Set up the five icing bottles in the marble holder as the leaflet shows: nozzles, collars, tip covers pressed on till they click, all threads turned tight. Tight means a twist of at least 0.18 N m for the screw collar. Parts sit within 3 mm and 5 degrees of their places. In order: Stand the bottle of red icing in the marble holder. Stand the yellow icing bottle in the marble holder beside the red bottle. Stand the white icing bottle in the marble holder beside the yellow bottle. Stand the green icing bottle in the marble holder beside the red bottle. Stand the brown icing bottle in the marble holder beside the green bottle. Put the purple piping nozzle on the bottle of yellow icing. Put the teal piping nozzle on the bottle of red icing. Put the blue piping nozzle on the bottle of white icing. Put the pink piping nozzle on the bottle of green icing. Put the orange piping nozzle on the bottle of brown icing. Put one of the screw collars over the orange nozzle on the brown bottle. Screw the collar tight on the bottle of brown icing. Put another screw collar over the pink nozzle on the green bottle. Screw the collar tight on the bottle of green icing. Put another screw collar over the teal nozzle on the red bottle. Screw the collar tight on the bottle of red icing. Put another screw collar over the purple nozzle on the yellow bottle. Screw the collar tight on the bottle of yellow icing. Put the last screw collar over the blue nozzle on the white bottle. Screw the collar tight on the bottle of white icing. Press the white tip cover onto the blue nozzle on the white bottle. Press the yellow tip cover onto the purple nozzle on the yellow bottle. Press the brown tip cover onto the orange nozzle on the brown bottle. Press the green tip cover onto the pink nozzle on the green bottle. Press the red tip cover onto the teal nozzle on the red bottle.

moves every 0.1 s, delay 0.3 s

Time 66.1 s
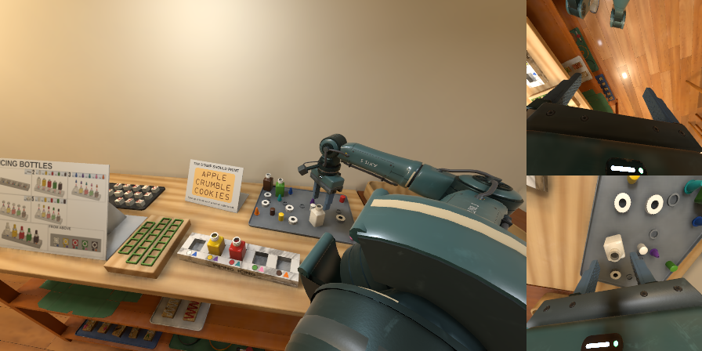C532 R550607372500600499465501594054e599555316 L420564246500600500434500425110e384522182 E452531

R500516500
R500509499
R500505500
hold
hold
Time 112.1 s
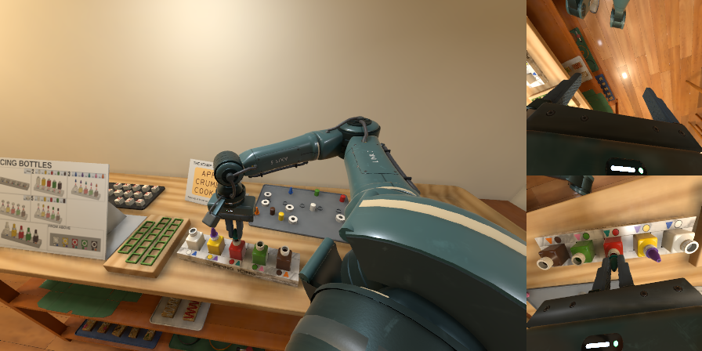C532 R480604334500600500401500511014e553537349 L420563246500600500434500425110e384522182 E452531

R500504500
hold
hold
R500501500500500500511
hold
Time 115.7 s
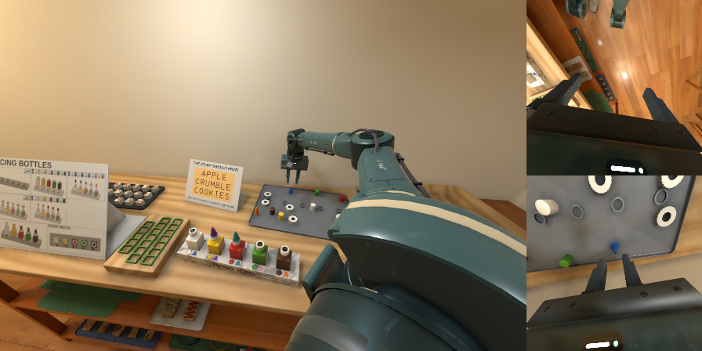C532 R533615418502599510401501512028e562543346 L420563246500600500434500425110e384522182 E452531

R500500499
hold
hold
R500507501
R499514501
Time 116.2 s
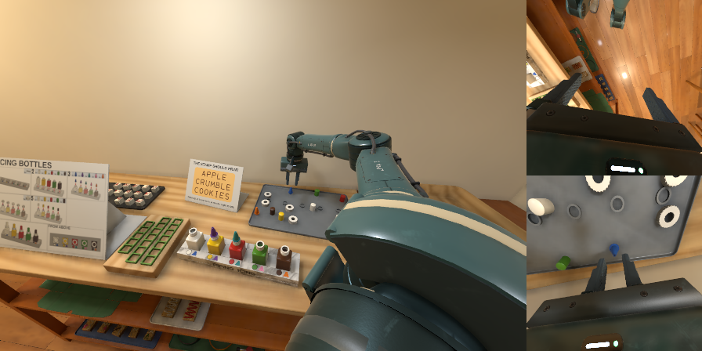C532 R533617418502599510401501512028e562544347 L420563246500600500434500425110e384522182 E452531

R499520500
R499521500
R500517500
R500512500
R500507500
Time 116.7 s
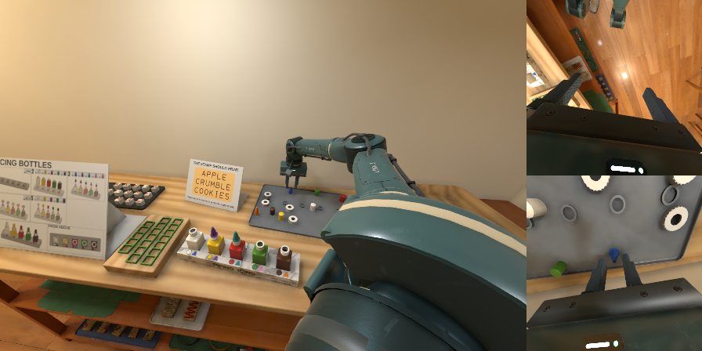C532 R532623418502599510401501512028e560546347 L420563246500600500434500425110e384522182 E452531

R500503500
R500501500
hold
hold
hold
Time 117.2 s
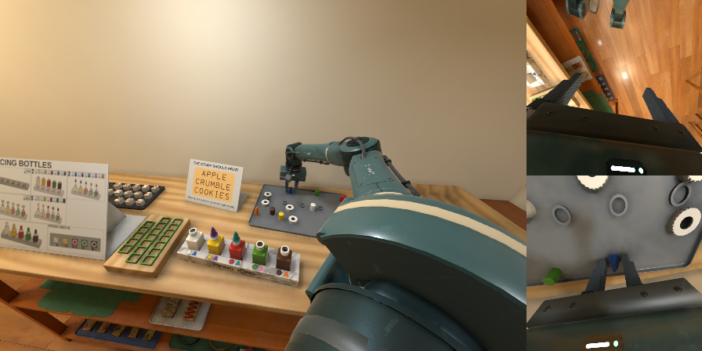C532 R532627419502599510401501512028e558548348 L420563246500600500434500425110e384522182 E452531

R500500500500500500472
hold
hold
hold
hold
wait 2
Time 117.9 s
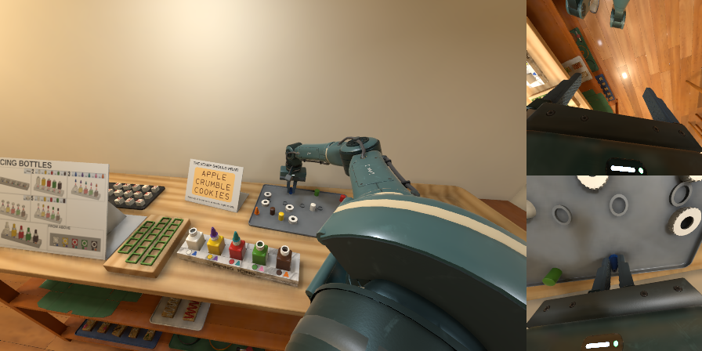C532 R533628419502599510401501512014e558548348 L420563246500600500434500425110e384522182 E452531

hold
R499488499
R497476498
R491465492
R483462484
R474465476
R468473471499501500500
R464483468e501492499
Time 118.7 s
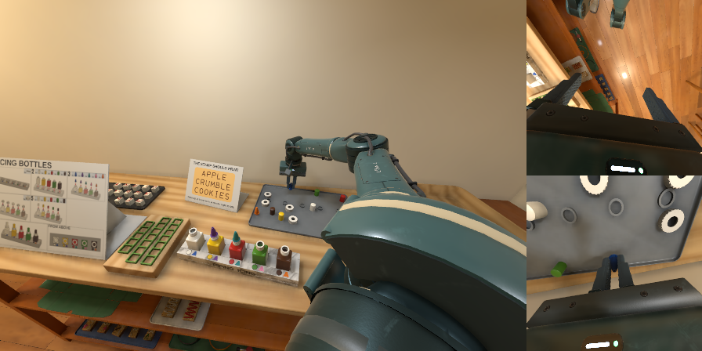C532 R531619417502599510401501512013e562545347 L420563246500600500434500425110e384522182 E452531

R460489465500501500500
R459492464500502500500
R460493464
R460491465499501500500
R461488465499501500500
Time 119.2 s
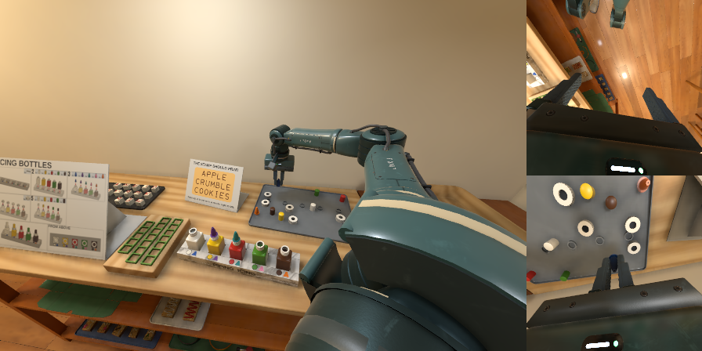C532 R513606401502599511401501514013e566541345 L420563246500600500434500425110e384522182 E452531

R461484465
R461482465500501500500e479488506
R461483466e475486506
R461485465500501500500e474486505
R461488465499502501500
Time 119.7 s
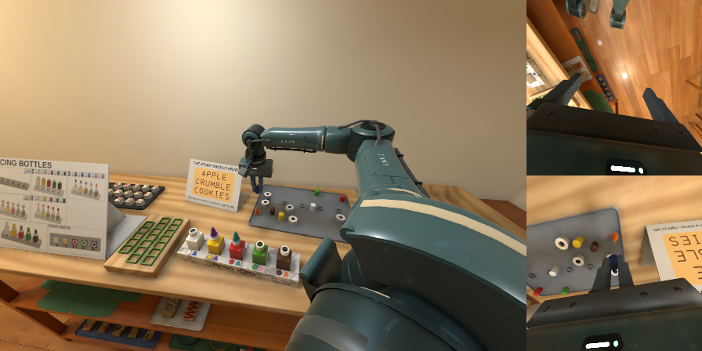C532 R492600382503599510401501516013e559538347 L420563246500600500434500425110e384522182 E452531

R460491465
R460496464500501500500
R460500463500501500500
R460503464
R462507467499501500500e459494497
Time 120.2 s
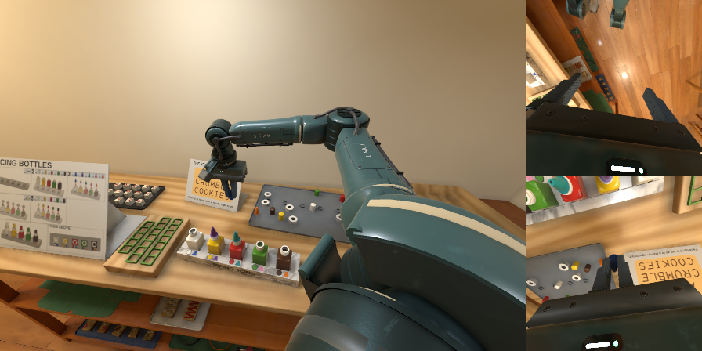C532 R473593366503599511402501519013e544532350 L420563246500600500434500425110e384522182 E452531

R468509472e465496496
R475511478500501501500e473503497
R485514486e482505498
R492515493e489506499
R497509498
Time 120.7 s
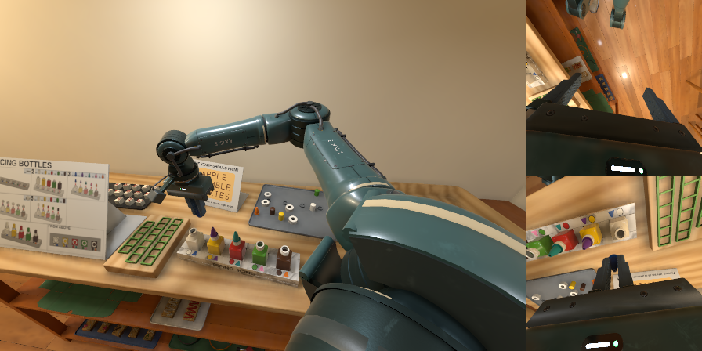C532 R451595346504599510402502521013e523529349 L420563246500600500434500425110e384522182 E452532

hold
R500500500
hold
hold
R500502500
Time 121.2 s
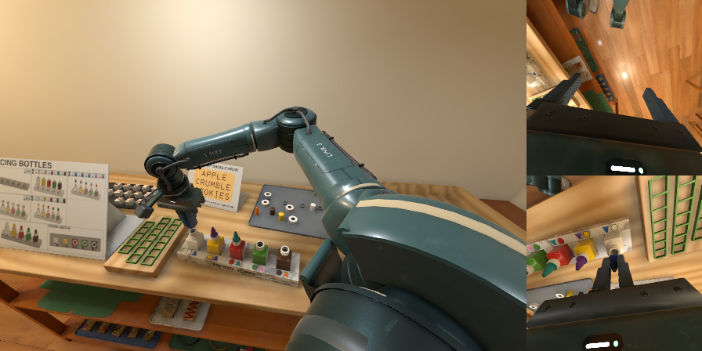C532 R447600342503599510402500521013e517531349 L420563246500600500434500425110e384522182 E452531

R500503501
R500504501
R500505500
R500506500
R500506500
R500506500
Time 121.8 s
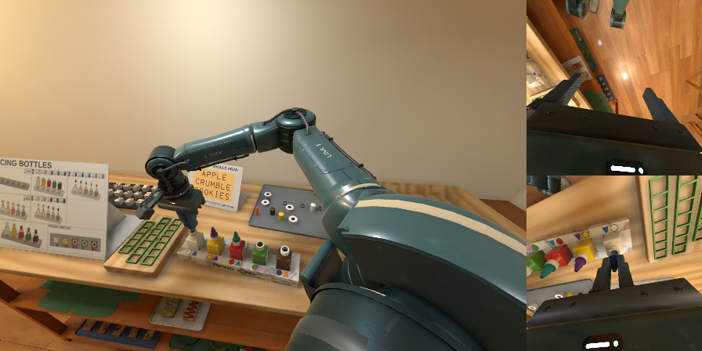C532 R447601342503599510402501521013e517532349 L420563246500600500434500425110e384522182 E452531

R500506500
R500506500
R500505500
R500505500
hold
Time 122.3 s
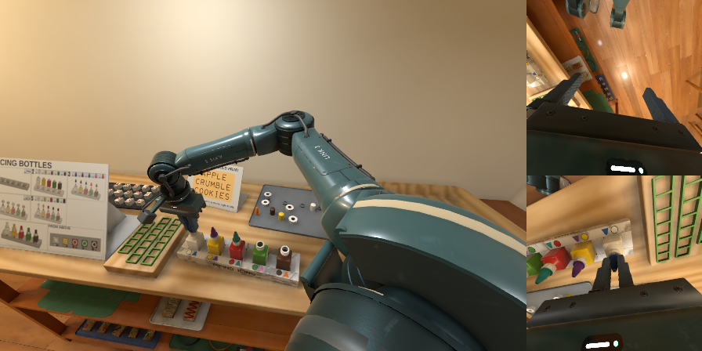C532 R447605342503599510402501521013e517534349 L420563246500600500434500425110e384522182 E452531

R500500500
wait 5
R500500500500500500512
hold
hold
hold
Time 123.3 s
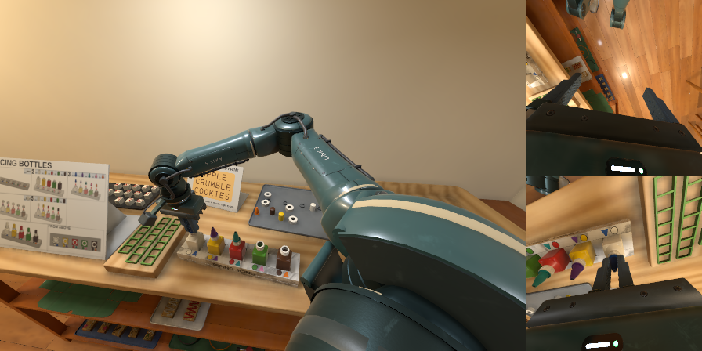C532 R447606342503599510402501521013e517534349 L420563246500600500434500425110e384522182 E452531

hold
hold
R500489500
R501478500500500500503
R507474500
R516478501
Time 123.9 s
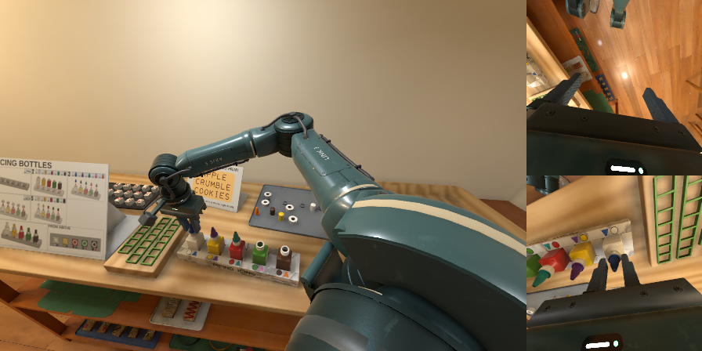C532 R447606342503599510402501521025e517534349 L420563246500600500434500425110e384522182 E452531

R529483503500501500500
R542487504
R555490505500502499500
R563494506500502499500
R567500506500502499500
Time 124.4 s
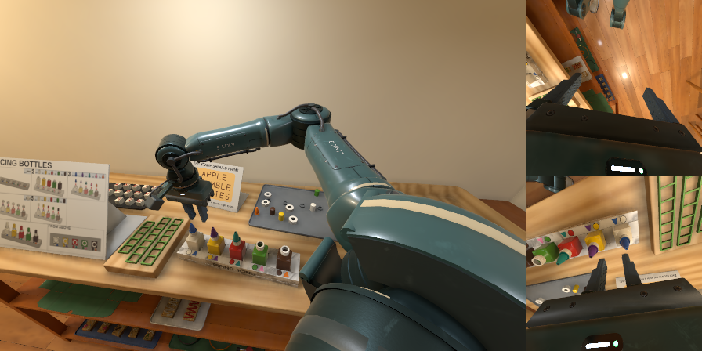C532 R456594343503599511402500522028e525530350 L420563246500600500434500425110e384522182 E452531

R568504506
R568508506500502500500
R568511506
R569513505500502499500
R567514505500502499497
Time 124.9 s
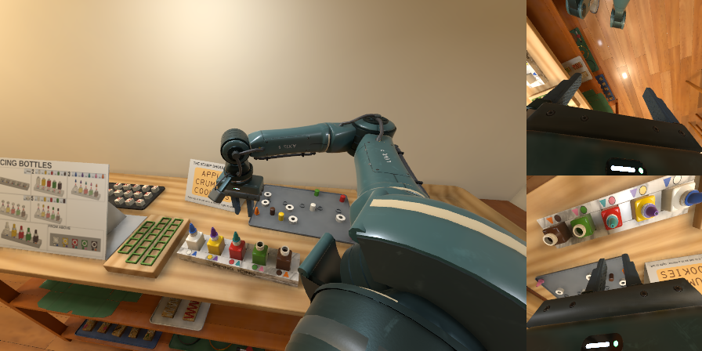C532 R489593345503599510403500525028e558535347 L420563246500600500434500425110e384522182 E452531

R568515506500502499500e553532446
R568514506500502499500e545534441
R568511505500502499500e537529438
R568508505
R568507505500502499500e523505442
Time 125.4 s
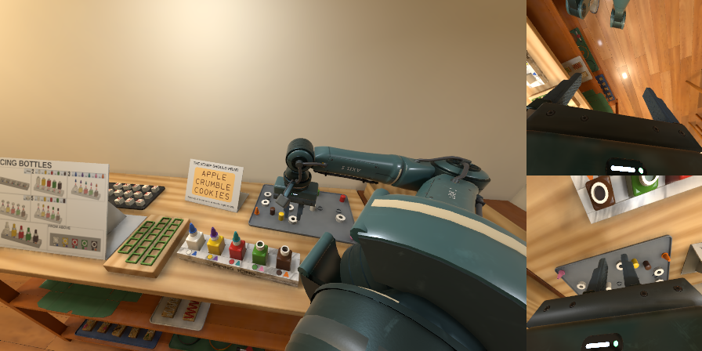C532 R525600348502599510404499528025e593551325 L420563246500600500434500425110e384522182 E452531

R568506505e517498447
R563509505500502499500e511501455
R556514505500502499503e506504465
R543518504e503503476
R530520503e501502485
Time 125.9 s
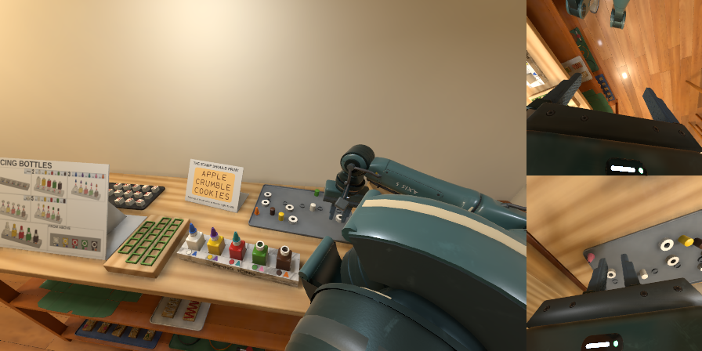C532 R560604351503599510405500531025e608559293 L420563246500600500434500425110e384522182 E452531

R516521502e500503492
R507519501e500503496
R502512500
hold
hold
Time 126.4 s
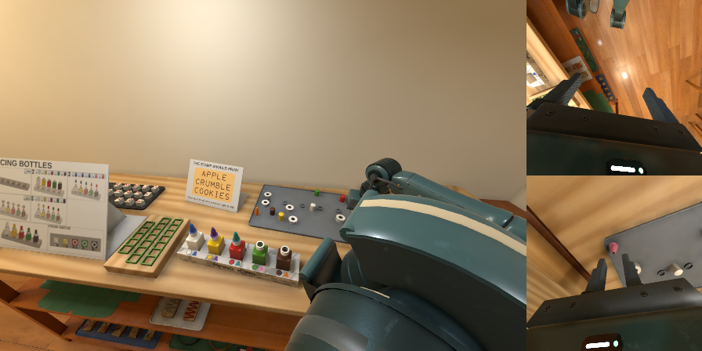C532 R577615352503599510405500532028e610561281 L420563246500600500434500425110e384522182 E452531

hold
R500507501
R499514502
R499519501
R500521501
R501518500e500496503
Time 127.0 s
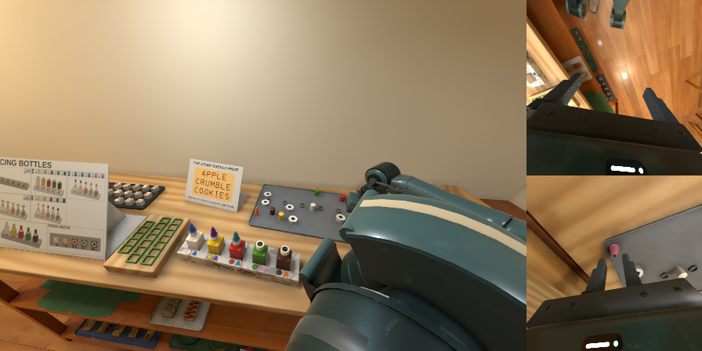C532 R578617353504599510405500532028e610561281 L420563246500600500434500425110e384522182 E452531

R500512500e501493503
R500507500e501494502
R500504500
hold
hold
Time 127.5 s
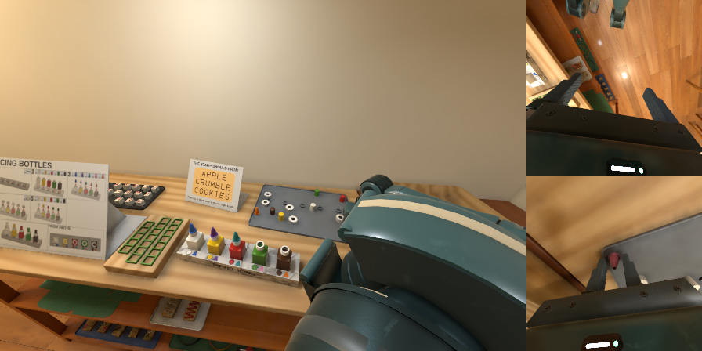C532 R578626353504599510405500532028e610560282 L420563246500600500434500425110e384522182 E452531

hold
R500500500500500500472
hold
hold
hold
hold
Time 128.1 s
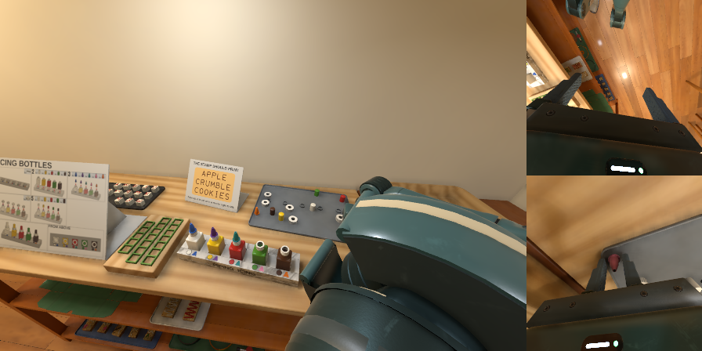C532 R578628353504599510405500532026e610560282 L420563246500600500434500425110e384522182 E452531

hold
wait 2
R499488500
R497476500
R488468500e500497504
R478465501
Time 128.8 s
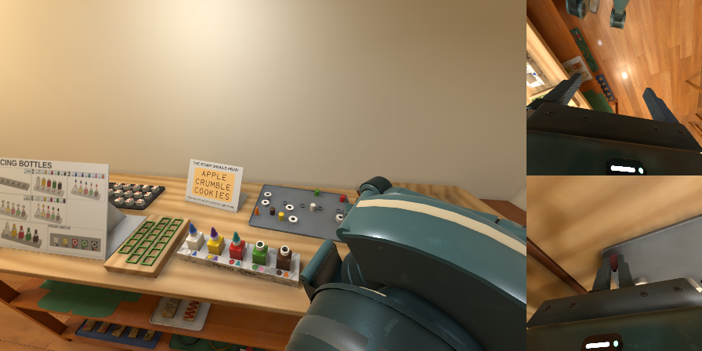C532 R578628353504599510405500532013e610560282 L420563246500600500434500425110e384522182 E452531

R467468501
R458473499
R452481497e494498532
R450487496e491499536
R450489494e488498538
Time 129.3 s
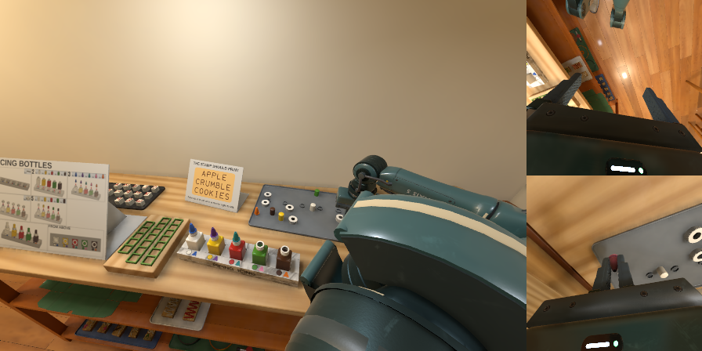C532 R567610353504599510405500532013e610557287 L420563246500600500434500425110e384522182 E452531

R451486492e487495538
R454479490e483493539
R457473488e480492539
R457474487
R456480484
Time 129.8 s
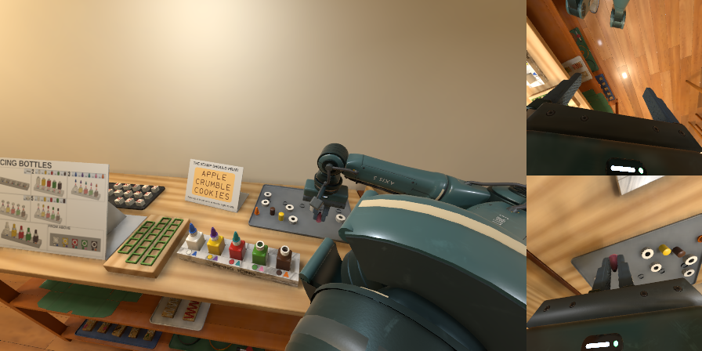C532 R541602350504599510405501532013e604555306 L420563246500600500434500425110e384522182 E452531

R454490481
R454498479
R455504477
R458507477
R465510479499499501500
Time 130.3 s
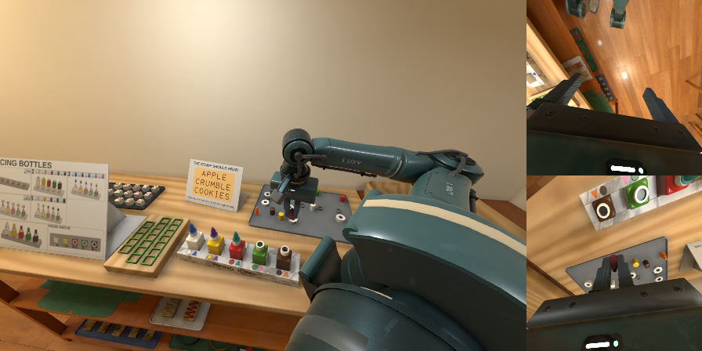C532 R517592341505599510405501532013e590548327 L420563246500600500434500425110e384522182 E452531

R473511483
R484513489500500501500e482496510
R492514494e490498505
R497509498e497500502
Re499500500
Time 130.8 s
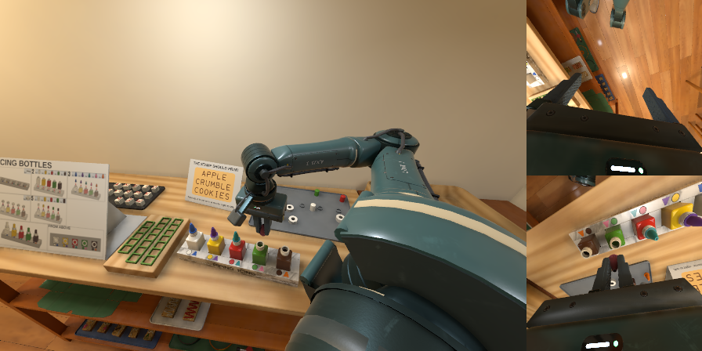C532 R500596331504599510405501532013e570542343 L420563246500600500434500425110e384522182 E452531

hold
hold
hold
R500502500
R500503500
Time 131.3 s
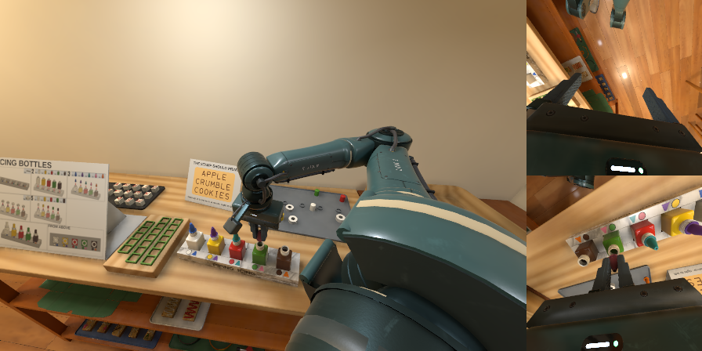C532 R498599330504599510405500532013e567541344 L420563246500600500434500425110e384522182 E452531

R500504500
R500505500
R500506500
R500506500
R500506500
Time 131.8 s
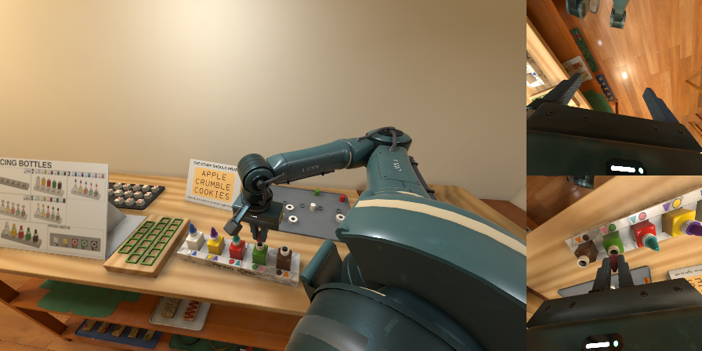C532 R498601330504599510405500532013e567541344 L420563246500600500434500425110e384522182 E452531

R500506500
R500506500
R500505500
R500505500
hold
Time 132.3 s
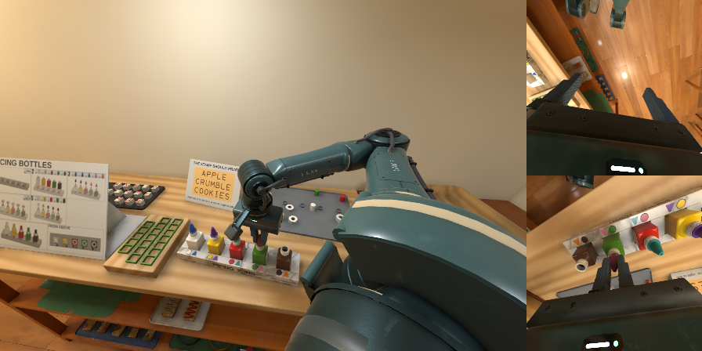C532 R498604330504599510405500532013e567542344 L420563246500600500434500425110e384522182 E452531

hold
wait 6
R500500500500500500512
hold
hold
hold
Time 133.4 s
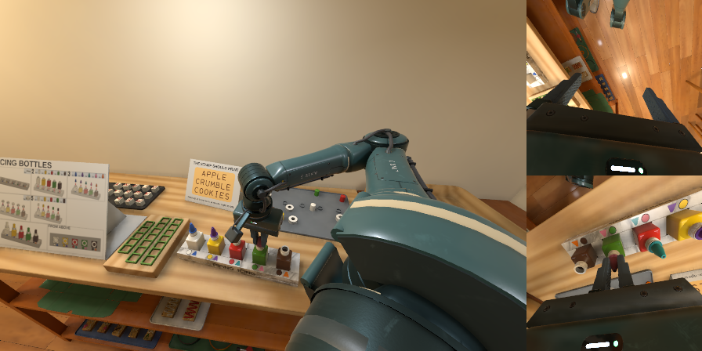C532 R498606330504599510405500532013e567543344 L420563246500600500434500425110e384522182 E452531

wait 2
R500489500
R500478501500499500503
R500476506501498500500
R499479514502498499500
R498483526503496498500
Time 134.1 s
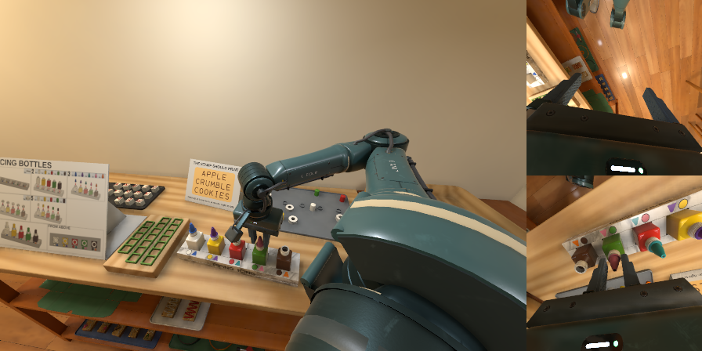C532 R498604330504599510405500532025e567542344 L420563246500600500434500425110e384522182 E452531

R497486537505493498500
R497490543506492498500
R497494544507492499500
R497499537506493499500
R498503527504495499500
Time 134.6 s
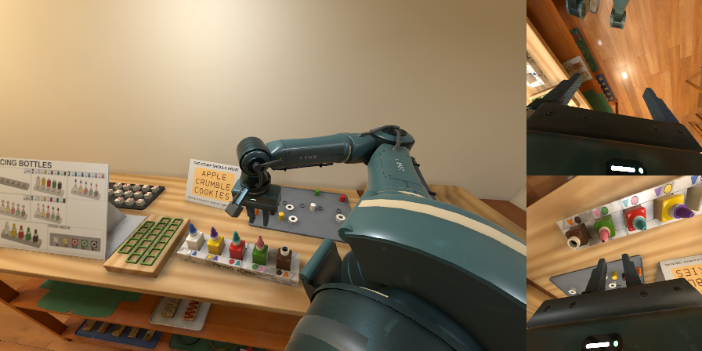C532 R497593340505599515403501525028e568540344 L420563246500600500434500425110e384522182 E452531

R498508521503496499500
R498511520503497500500
R497511528505495500500
R496512538506493499497
R496519545507492499500
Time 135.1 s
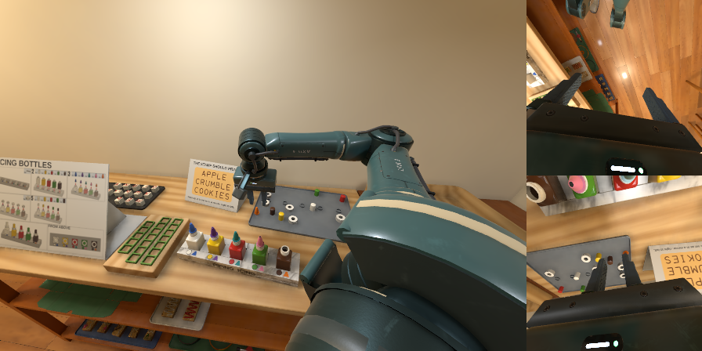C532 R495593358505597524401501514028e567541344 L420563246500600500434500425110e384522182 E452531

R496526544507492500500e495502502
R497531534506493501503
R497532523504496501500
R499529512502498500500
R500522505
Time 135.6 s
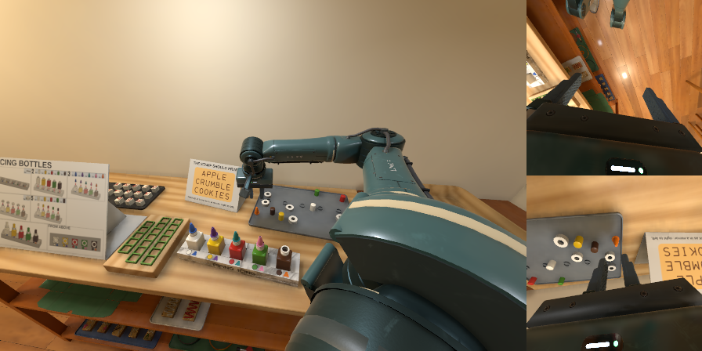C532 R494603378502594534400501502025e565542345 L420563246500600500434500425110e384522182 E452531

R500512500
hold
hold
hold
R500507500
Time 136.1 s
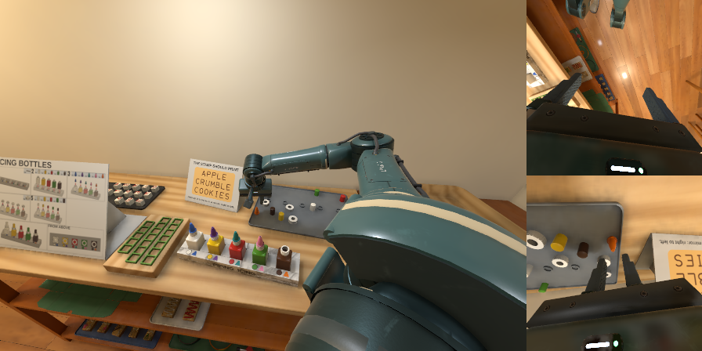C532 R493615384501593537400501498028e562545346 L420563246500600500434500425110e384522182 E452531

R500514500
R500520500
R500521500
R500517500
R500512500
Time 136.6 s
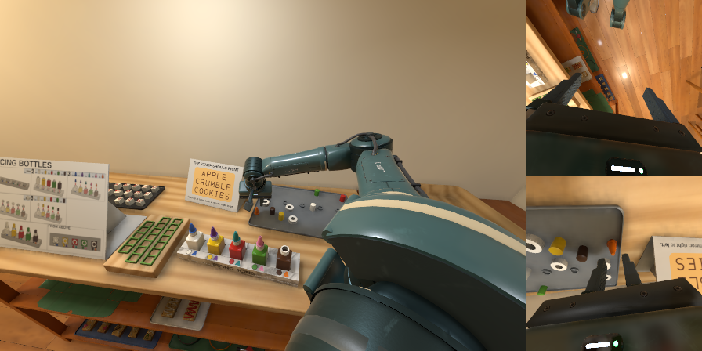C532 R493618384500593537400501498028e562545347 L420563246500600500434500425110e384522182 E452531

R500507500
R500504500
hold
hold
hold
